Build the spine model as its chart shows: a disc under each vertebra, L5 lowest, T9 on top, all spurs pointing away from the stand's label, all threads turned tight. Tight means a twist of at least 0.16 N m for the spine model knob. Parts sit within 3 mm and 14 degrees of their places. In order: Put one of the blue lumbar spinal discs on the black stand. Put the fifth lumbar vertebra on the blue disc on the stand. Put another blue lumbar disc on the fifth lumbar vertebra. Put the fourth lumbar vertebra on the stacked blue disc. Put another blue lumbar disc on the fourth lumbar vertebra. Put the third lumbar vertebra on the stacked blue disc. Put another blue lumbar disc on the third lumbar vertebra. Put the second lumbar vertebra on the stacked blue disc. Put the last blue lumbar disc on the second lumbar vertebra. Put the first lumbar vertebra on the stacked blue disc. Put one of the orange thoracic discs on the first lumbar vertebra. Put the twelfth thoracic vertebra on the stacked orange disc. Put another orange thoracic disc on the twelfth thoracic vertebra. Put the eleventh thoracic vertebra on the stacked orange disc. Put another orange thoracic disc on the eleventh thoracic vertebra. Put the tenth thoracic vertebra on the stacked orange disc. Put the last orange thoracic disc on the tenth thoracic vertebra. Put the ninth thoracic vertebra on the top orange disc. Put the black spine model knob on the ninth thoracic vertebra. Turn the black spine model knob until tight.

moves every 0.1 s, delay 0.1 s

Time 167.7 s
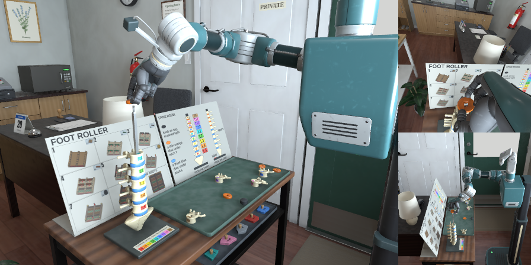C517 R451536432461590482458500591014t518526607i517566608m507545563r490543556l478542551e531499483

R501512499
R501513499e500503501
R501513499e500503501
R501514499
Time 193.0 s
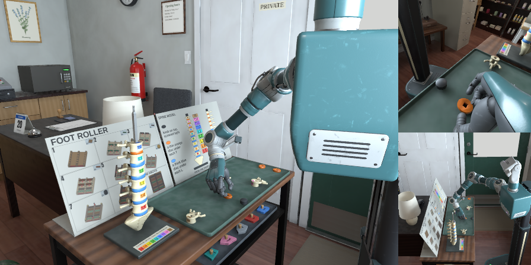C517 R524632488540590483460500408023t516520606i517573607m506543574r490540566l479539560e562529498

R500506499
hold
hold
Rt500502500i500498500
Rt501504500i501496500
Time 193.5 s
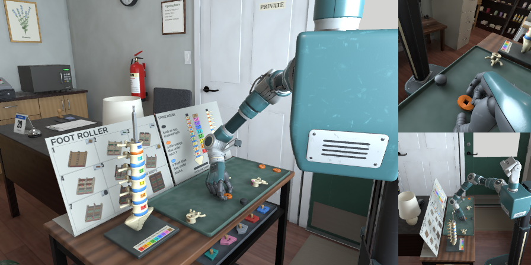C517 R524634488540590483460500408023t516520606i517573607m506543574r490540566l479539560e560532498

hold
Rt501504500i501496500
Ri500496500
Rt500502500i500496500
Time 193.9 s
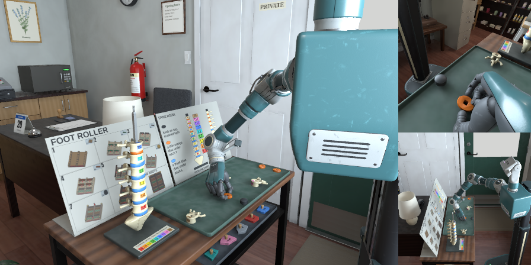C517 R524634488540590483460500408017t517524606i518569607m506543574r490540566l479539560e560532498

Rt500502500i500496500
Rt499500500i500500501
Rt500501499i500499499r500500499l500500499
Rt500503498i500496498m500500497r500500497l501500497
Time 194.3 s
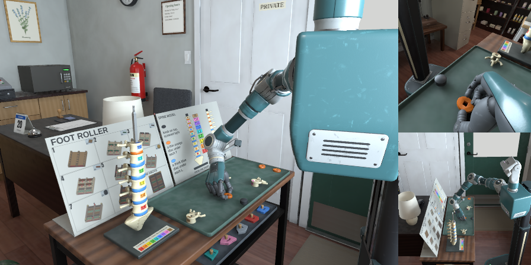C517 R524634488540590483460500408015t517525606i517567608m506543574r490540566l479539560e560532498

R501498498t501505498i501494497
R501493498m500500497r500500497
R501484499t500506499i501493498m500500497r500500497l501500497e505490502
R500472498500501500500m500500497e510485504
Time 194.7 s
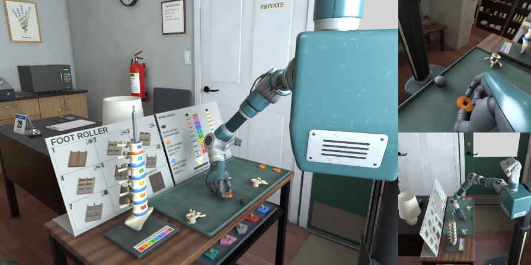C517 R524633488540590483460500408013t518527606i518566607m506544571r490540563l479539557e560531498

R496461496500504500500m500500497r500500497e519479504
R487452490499513500500m500500497r500500497l500500498
R477447483499522500500
R470446479499528500500m500500497r500501497l500501498
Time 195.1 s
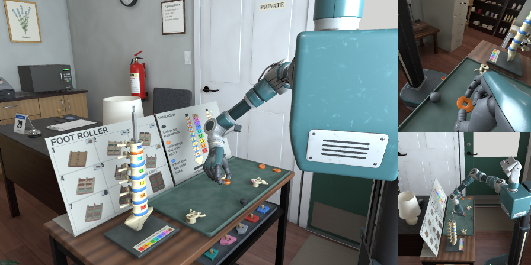C517 R520616486537590478449500414013t517527607i517566608m506544567r491540559l479539554e568523499

R468446477500530499500
R468446477499531499500m500500497l500501499
R468446476499531500500
R468446476499530500500m500501498r499501499l500501499
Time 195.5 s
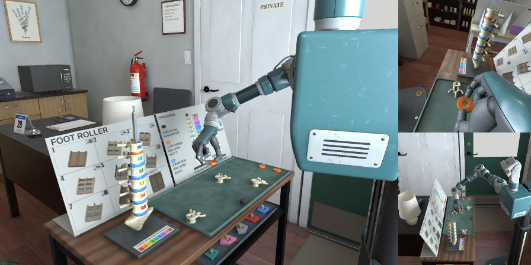C517 R505595477526590464419500442013t517527607i517566608m506544564r491541557l479540552e582517498

R468446476499529500500
R467446477499527500500
R466446477499526500500
R465447477499524500500r500502499l500501499
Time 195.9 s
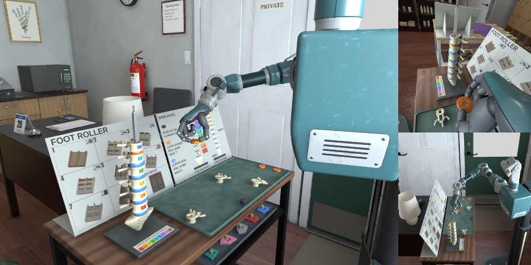C517 R490573468509590457402500478013t517527607i517566608m506545562r490542556l479541551e589515496

R465448477499522500500
R465448477500520500500
R465450475500519499500e469490504
R467456471499518499500e462485503
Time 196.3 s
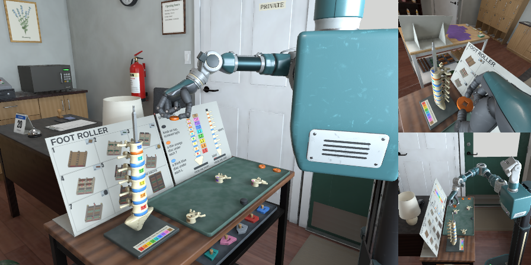C517 R475551460496590457400500508013t517527607i517566608m506545562r490543556l478542551e583514498

R469463467499518500500
R473471463500516500500
R477478463500514500500
R484486470500511500500
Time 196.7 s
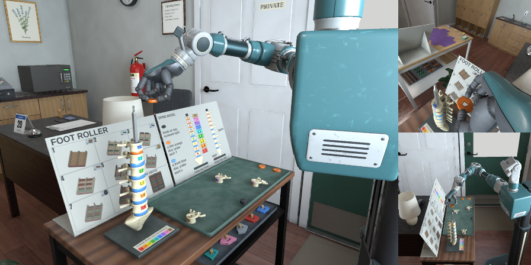C517 R460536446486590459406500533013t517527607i517566608m506545562r490543556l478542551e561505499

R490492480500507500500
R496496490500504500500
hold
hold
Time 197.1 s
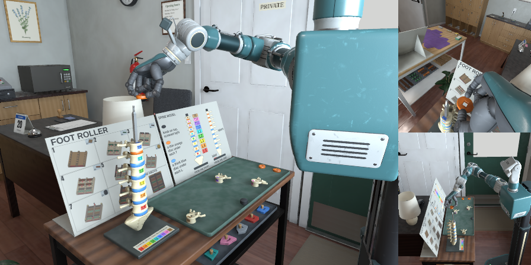C517 R457534441483590460408500540013t517527607i517566608m506545562r490543556l478542551e555503498

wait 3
R501500498
hold
R501500498
R501500498
hold
hold
R498500491
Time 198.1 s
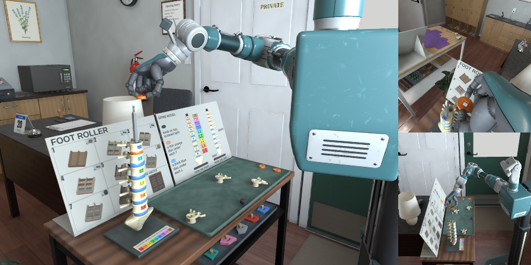C517 R457535441483590460408500540013t517527607i517566608m506545562r490543556l478542551e555503498

R494500483500502500500
R491501476e480492495
R491501476500503500500
R494503484
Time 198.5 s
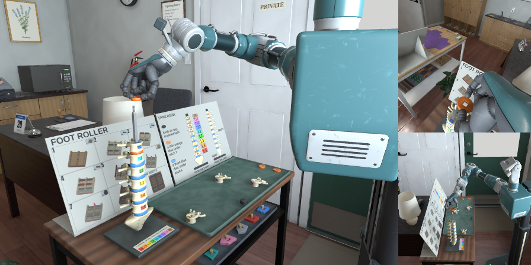C517 R453535433482590460409500542013t517527607i517566608m506545562r490543556l478542551e547501497

R498505493
R501509498
R502511499
R501512498
